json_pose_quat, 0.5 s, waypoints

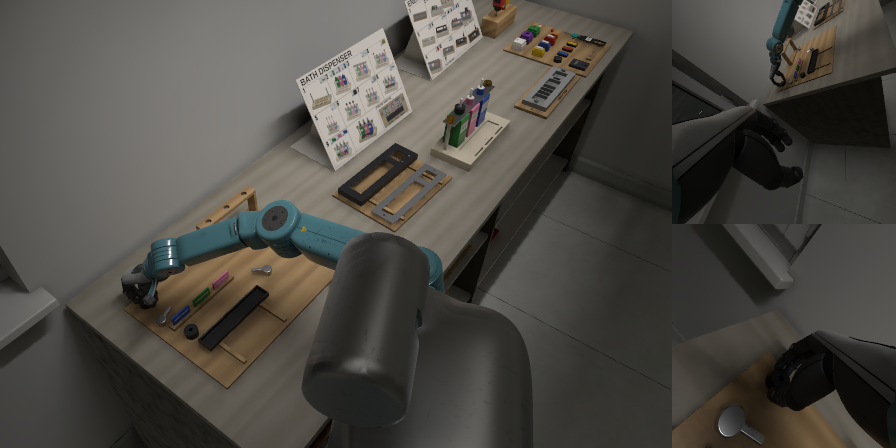R 700 -329 26, 0 0 -100, 98 -20 0, 26, tips 15 28 124, 24 68 125, 7 69 125. L 568 252 224, 0 0 -100, -35 94 0, 35, tips 15 -22 124, 24 -72 126, 6 -72 125. Base. Camera 68 370 1139, 15 -68 -72, -97 -23 1
{"right": {"position": [0.700, -0.329, 0.026], "rotation": [0.000, 0.776, 0.631, 0.000], "gripper": 0.026, "thumb": [0.015, 0.028, 0.124], "index": [0.024, 0.068, 0.125], "middle": [0.007, 0.069, 0.125]}, "left": {"position": [0.568, 0.252, 0.224], "rotation": [0.001, 0.176, -0.984, 0.000], "gripper": 0.035, "thumb": [0.015, -0.022, 0.124], "index": [0.024, -0.072, 0.126], "middle": [0.006, -0.072, 0.125]}, "base": [0.000, 0.000, 0.000]}

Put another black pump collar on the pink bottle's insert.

{"right": {"position": [0.676, -0.305, 0.117], "rotation": [0.000, 0.727, 0.686, -0.003], "gripper": 0.010, "thumb": [0.017, 0.044, 0.120], "index": [0.022, 0.058, 0.123], "middle": [0.006, 0.061, 0.123]}, "left": {"position": [0.568, 0.251, 0.224], "thumb": [0.016, -0.022, 0.124]}}
